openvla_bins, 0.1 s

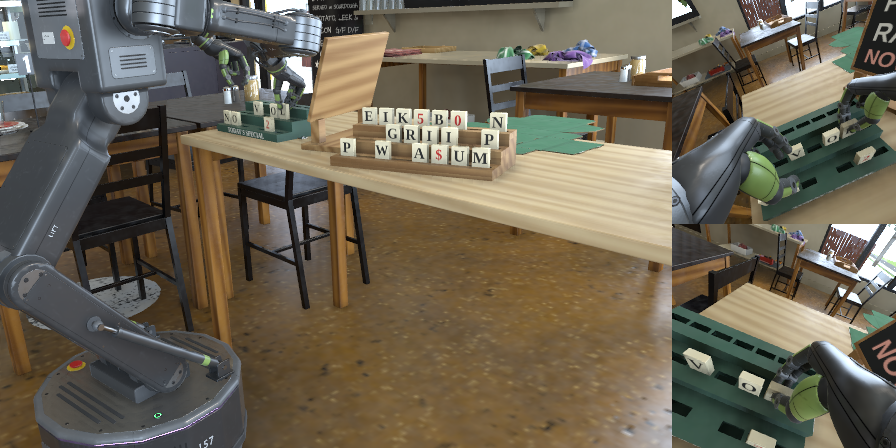R -152 -350 1880, -17 82 55, 77 -24 60, 7, tips 15 34 124, 24 55 125, 6 56 125, -10 44 56, -22 42 51. L -298 -432 1934, 26 96 5, -75 23 -62, 30, tips 15 -24 124, 24 -69 126, 6 -69 126, -10 -40 66, -21 -39 60. Base. Camera 1127, -4 -95 -32

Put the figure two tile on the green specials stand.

128 129 128 128 128 128 0 127 122 131 129 131 130 129 131 130 128 128 128 128 128 128 128 128 128 128 128 128 81 128 128 128 128 128 128 128 128 128 128 128 128 128 128 128 128 128 128
